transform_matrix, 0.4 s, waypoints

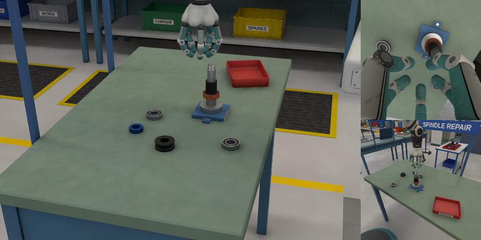R 603 -116 206, 1 0 -100, -86 52 -1, 39, tips 0 -29 145, 25 -8 144, 15 21 145, -15 21 144, -25 -8 144. Base. Camera 91 1225 724, 35 -81 -46, -92 -39 -2
matrix: -0.516 -0.856 0.009 0.603 -0.856 0.516 0.002 -0.116 -0.007 -0.006 -1.000 0.206; gripper: 0.039; thumb: 0.000 -0.029 0.145; index: 0.025 -0.008 0.144; middle: 0.015 0.021 0.145; ring: -0.015 0.021 0.144; little: -0.025 -0.008 0.144
base: 0.000 0.000 0.000

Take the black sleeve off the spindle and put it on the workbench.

matrix: -0.516 -0.856 0.002 0.570 -0.856 0.516 0.001 -0.140 -0.002 -0.001 -1.000 0.146; gripper: 0.049; thumb: 0.000 -0.033 0.146; index: 0.031 -0.010 0.146; middle: 0.019 0.026 0.147; ring: -0.019 0.026 0.146; little: -0.031 -0.010 0.146
base: -0.001 0.001 0.000
